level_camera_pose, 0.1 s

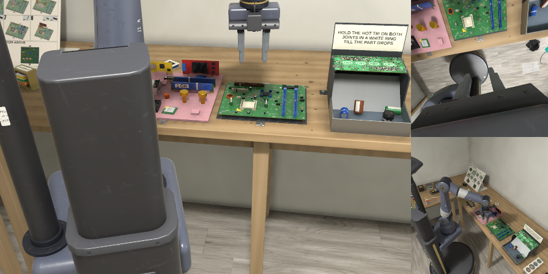R 97 438 996, 1 100 0, 100 -1 -6, 41. Base. Camera 1469, -2 55 83, 100 3 0
R524609499501600500600499494041 B500500500

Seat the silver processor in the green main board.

R511616508500600500599500489041
